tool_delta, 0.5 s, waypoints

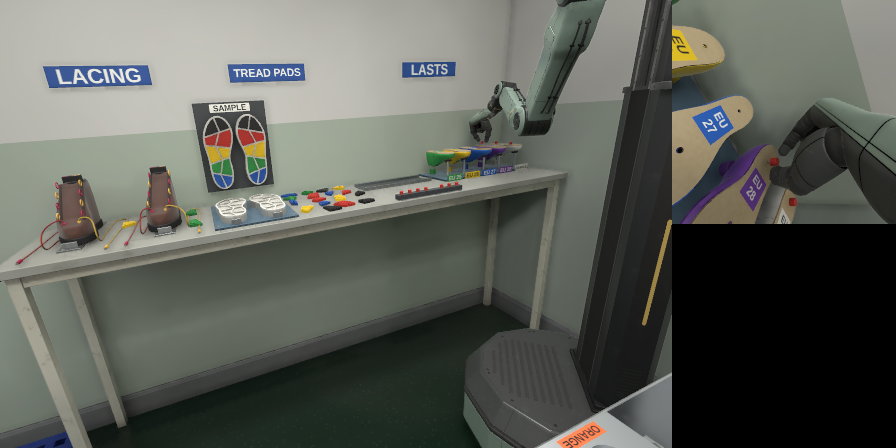R 693 147 1645, 31 89 33, -57 -10 81, 9, tips 20 36 149, 21 76 150, 8 53 85, -13 49 78. Base. Camera 1111, -2 31 95, 100 7 0

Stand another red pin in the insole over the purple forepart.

R553483452500500500501t500500500i499500500m499500504r500500501 B500500500
